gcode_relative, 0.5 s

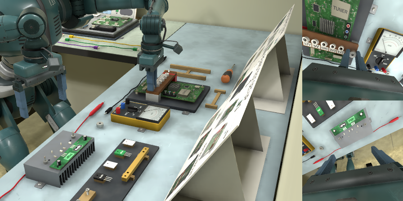R 451 -261 960, 0 0 -100, 0 -100 0, 110. L 480 151 866, 1 0 -100, 31 -95 0, 19. Base. Camera 1192 -788 1413, -54 71 -46, 80 61 0

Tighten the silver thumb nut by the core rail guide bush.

T2 G91 G1 X-0.3 Y0.6 Z-0.1 A0.0 B0.1 C-51.2 S0.0
